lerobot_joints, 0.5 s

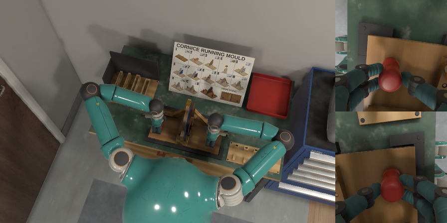R joints 99 60 -69 130 89 -89 -85, 365 -113 76, 0 0 -100, -100 5 0, 22, tips 0 -20 145, 12 19 146, -12 19 146. L joints 122 73 -100 135 -86 69 90, 364 168 76, 0 0 -100, 100 10 0, 22, tips 0 20 145, 12 -19 146, -12 -19 146. Torso joints 413. Base. Camera -292 -128 1718, 41 15 -90, 28 -96 -3
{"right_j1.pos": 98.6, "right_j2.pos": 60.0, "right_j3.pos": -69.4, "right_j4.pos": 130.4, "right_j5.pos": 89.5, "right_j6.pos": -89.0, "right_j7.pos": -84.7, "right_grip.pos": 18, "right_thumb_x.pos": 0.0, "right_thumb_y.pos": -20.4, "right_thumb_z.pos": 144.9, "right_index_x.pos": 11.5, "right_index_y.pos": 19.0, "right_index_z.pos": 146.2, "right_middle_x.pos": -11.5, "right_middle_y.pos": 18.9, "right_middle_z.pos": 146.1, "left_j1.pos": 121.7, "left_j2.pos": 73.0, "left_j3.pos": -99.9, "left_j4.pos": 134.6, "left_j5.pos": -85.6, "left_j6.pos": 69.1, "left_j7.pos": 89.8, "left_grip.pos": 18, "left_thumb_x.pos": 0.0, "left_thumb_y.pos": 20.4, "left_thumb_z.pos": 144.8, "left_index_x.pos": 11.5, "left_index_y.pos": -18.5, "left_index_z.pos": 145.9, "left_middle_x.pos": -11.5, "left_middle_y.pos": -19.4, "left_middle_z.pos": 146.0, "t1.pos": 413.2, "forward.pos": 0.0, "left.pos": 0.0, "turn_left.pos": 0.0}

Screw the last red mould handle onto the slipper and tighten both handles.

{"right_j1.pos": 98.9, "right_j2.pos": 60.6, "right_j3.pos": -69.3, "right_j4.pos": 131.1, "right_j5.pos": 89.7, "right_j6.pos": -88.9, "right_j7.pos": -17.5, "right_grip.pos": 6, "right_thumb_x.pos": 0.0, "right_thumb_y.pos": 2.3, "right_thumb_z.pos": 134.7, "right_index_x.pos": 11.5, "right_index_y.pos": 1.2, "right_index_z.pos": 140.3, "right_middle_x.pos": -11.5, "right_middle_y.pos": 1.9, "right_middle_z.pos": 140.1, "left_j1.pos": 121.9, "left_j2.pos": 72.9, "left_j3.pos": -99.3, "left_j4.pos": 135.1, "left_j5.pos": -85.5, "left_j6.pos": 69.7, "left_j7.pos": 29.7, "left_grip.pos": 6, "left_thumb_x.pos": 0.0, "left_thumb_y.pos": -2.4, "left_thumb_z.pos": 134.2, "left_index_x.pos": 11.5, "left_index_y.pos": -1.7, "left_index_z.pos": 139.3, "left_middle_x.pos": -11.5, "left_middle_y.pos": -0.7, "left_middle_z.pos": 139.2, "t1.pos": 411.6, "forward.pos": -0.1, "left.pos": 0.0, "turn_left.pos": 0.0}
